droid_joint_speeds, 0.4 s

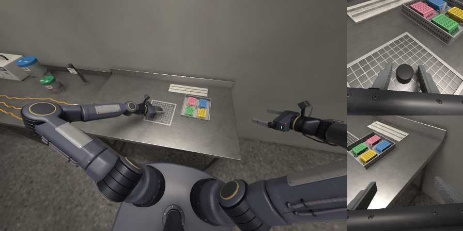R joints 33 16 -12 101 53 59 59, 471 -378 160, 61 55 -58, 67 -74 0, 110. L joints 63 51 54 115 -23 8 118, 507 195 25, 54 -60 -59, -74 -68 1, 48. Torso joints 493. Base. Camera 43 14 656, 56 11 -82, 19 -98 0

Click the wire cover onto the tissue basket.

[0.00, 0.00, 0.00, 0.00, 0.00, 0.00, 0.00, 0.00, -0.01, 0.02, -0.02, 0.00, -0.01, -0.02, -0.02, 0.81, 0.000, 0.000, 0.000, 0.000]
